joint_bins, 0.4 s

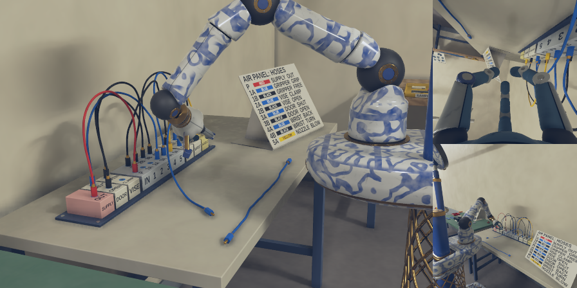R joints -18 54 2 87 -54 81 73, 540 -40 168, -7 -86 -50, 93 -23 27, 23, tips 0 -20 146, 17 10 147, -17 10 146. Torso joints 596. Base. Camera 110 1279 530, 27 -92 -27, -96 -27 -3

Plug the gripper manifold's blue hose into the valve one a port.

141 126 143 103 166 140 110 43 128 128 128 128 128 128 128 128 128 128 128 128 128
